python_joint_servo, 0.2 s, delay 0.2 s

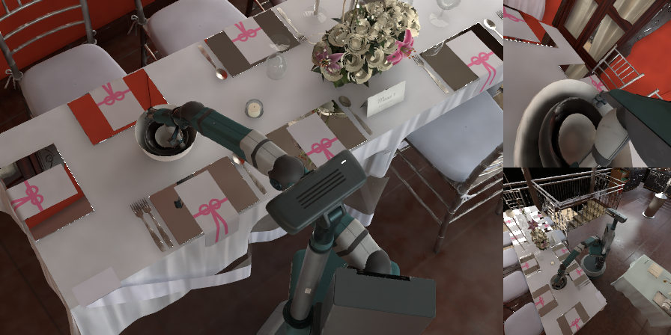R joints -56 59 48 36 0, 486 647 63, 0 0 -100, 57 82 0, 96, tips 15 -29 113, 21 123 113, 4 123 114. Torso joints 476. Camera -721 308 1999, 50 2 -86, 12 -99 4
arm.servo_j([-0.969, 1.034, 0.836, 0.627, -0.001])
arm.gripper.move(0.096)
arm.move_thumb(0.015, -0.029, 0.113)
arm.move_index(0.021, 0.123, 0.113)
arm.move_middle(0.004, 0.123, 0.114)
torso.move(0.476)

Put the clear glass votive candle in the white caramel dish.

arm.servo_j([-0.941, 0.940, 0.846, 0.709, -0.003])
arm.move_thumb(0.015, -0.018, 0.120)
arm.move_index(0.021, 0.110, 0.122)
arm.move_middle(0.004, 0.111, 0.123)
